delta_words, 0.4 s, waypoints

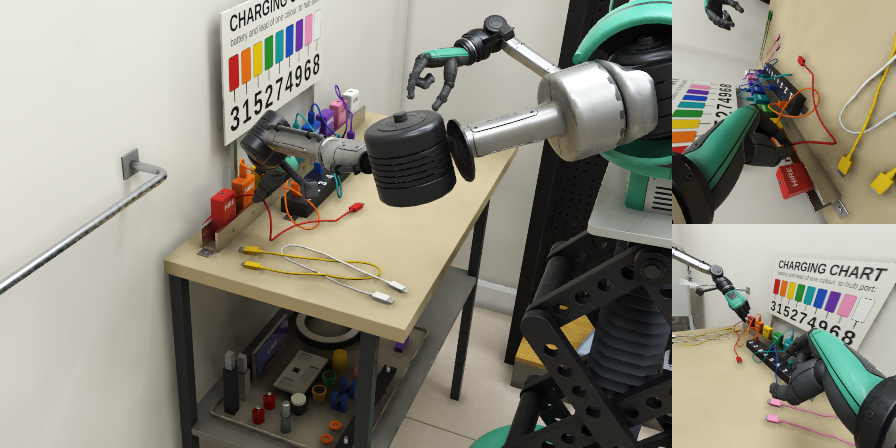R 202 583 1541, -31 78 -54, -90 -42 -9, 27, tips 15 18 125, 15 76 126, 7 44 74, -10 40 66, -22 39 59. L -107 658 1239, -45 84 30, -55 -1 -83, 0, tips 15 -40 125, 17 -51 126, 7 -45 63, -10 -42 56, -22 -42 51. Base. Camera 744, 2 50 87, 100 -4 0

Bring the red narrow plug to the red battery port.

R right 0 open 1t500500500i500501500m500499499r500500500l501500500 L right 1 up 43 near 5 ccw 2t502481493i504518492m500500500r500498500l500500500 B500500500
